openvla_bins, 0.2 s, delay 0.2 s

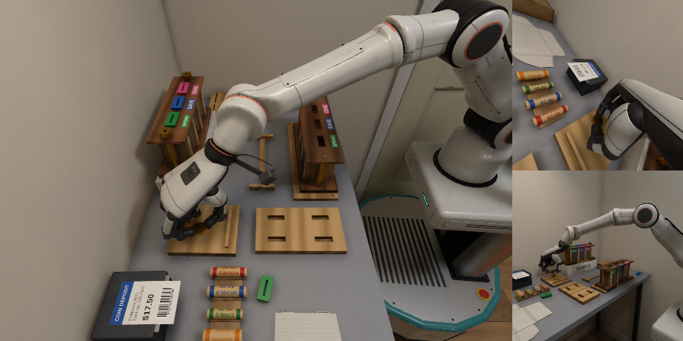R -128 135 638, 0 69 73, -87 35 -34, 10, tips 24 44 155, 26 86 156, 9 63 90, -14 60 80, -31 59 73. Base. Camera 620, -3 -68 -73

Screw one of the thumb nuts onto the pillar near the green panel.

163 106 131 127 107 105 0 128 128 128 128 128 128 128 128 128 128 128 128 128 128 128 128 128 128
